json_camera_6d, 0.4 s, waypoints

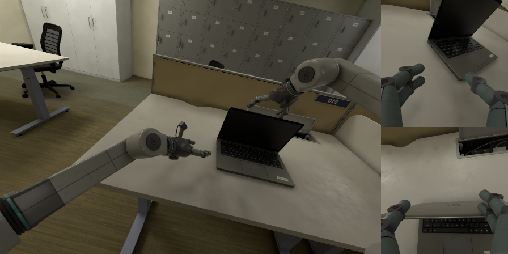R 314 -71 657, -17 35 92, 94 32 6, 112, tips 0 -65 145, 12 64 147, -12 64 147. L 32 84 589, 65 16 75, 70 26 -66, 66, tips 0 43 146, 12 -40 147, -12 -40 147. Camera 454, 18 -83 -52
{"right": {"position": [0.314, -0.071, 0.657], "rotation": [0.278, -0.880, 0.385, 0.945, 0.323, 0.055], "gripper": 0.112, "thumb": [0.000, -0.065, 0.145], "index": [0.012, 0.064, 0.147], "middle": [-0.012, 0.064, 0.147]}, "left": {"position": [0.032, 0.084, 0.589], "rotation": [0.301, -0.952, -0.051, 0.701, 0.257, -0.665], "gripper": 0.066, "thumb": [0.000, 0.043, 0.146], "index": [0.012, -0.040, 0.147], "middle": [-0.012, -0.040, 0.147]}}

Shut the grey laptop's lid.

{"right": {"position": [0.297, -0.002, 0.617], "rotation": [0.294, -0.869, 0.399, 0.938, 0.342, 0.053], "gripper": 0.112, "thumb": [0.000, -0.065, 0.146], "index": [0.012, 0.064, 0.147], "middle": [-0.012, 0.064, 0.147]}, "left": {"position": [0.032, 0.084, 0.590], "rotation": [0.302, -0.952, -0.051, 0.705, 0.259, -0.660], "gripper": 0.067, "thumb": [0.000, 0.042, 0.146], "index": [0.012, -0.041, 0.147], "middle": [-0.012, -0.041, 0.147]}}
